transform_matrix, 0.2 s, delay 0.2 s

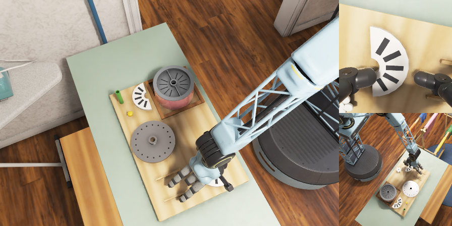R 782 -24 58, 0 -1 -100, 100 1 0, 50, tips 0 -38 160, 30 117 164, 0 36 162, -30 124 157. Camera 990 136 1076, -20 -38 -90, -85 52 -3
matrix: -0.005 1.000 0.000 0.782 1.000 0.005 -0.007 -0.024 -0.007 0.000 -1.000 0.058; gripper: 0.050; thumb: 0.000 -0.038 0.160; index: 0.030 0.117 0.164; middle: 0.000 0.036 0.162; ring: -0.030 0.124 0.157

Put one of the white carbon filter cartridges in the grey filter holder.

matrix: -0.004 1.000 0.001 0.782 1.000 0.004 -0.006 -0.024 -0.006 0.001 -1.000 0.052; gripper: 0.051; index: 0.030 0.124 0.158; middle: 0.000 0.036 0.163; ring: -0.030 0.125 0.157
